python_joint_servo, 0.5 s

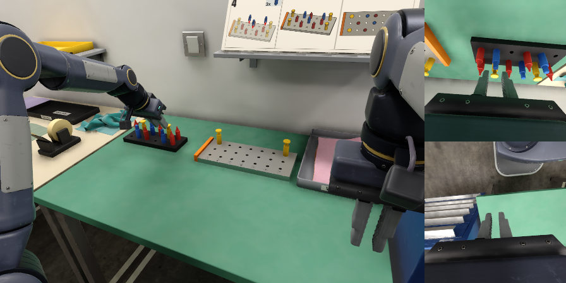R joints 14 -15 21 108 -14 88 7, 285 -253 172, 0 0 -100, 0 100 0, 13. L joints -18 28 -36 84 9 34 -21, 622 318 88, 57 0 -82, 1 100 0, 25. Torso joints 390. Base. Camera 4 -190 451, 77 40 -49, 43 -90 -7
right.servo_j([0.248, -0.267, 0.373, 1.889, -0.249, 1.540, 0.127])
right.gripper.move(0.013)
left.servo_j([-0.321, 0.486, -0.629, 1.469, 0.163, 0.595, -0.372])
left.gripper.move(0.025)
torso.move(0.390)
base.move(0.000, 0.000, 0.000)

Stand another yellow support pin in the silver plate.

left.servo_j([-0.231, 0.590, -0.565, 1.414, 0.218, 0.540, -0.411])
